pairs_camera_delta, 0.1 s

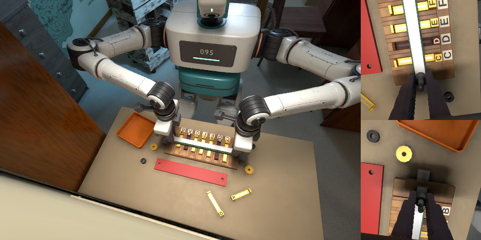R -34 66 733, 7 52 85, 25 -84 49, 18. L 205 110 685, 7 52 85, 25 -84 49, 18. Base. Camera 715, -7 -52 -85

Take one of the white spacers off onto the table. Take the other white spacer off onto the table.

R: position x=-1 y=-6 z=-10 grip=-18 | L: position x=-1 y=-6 z=-10 grip=-18
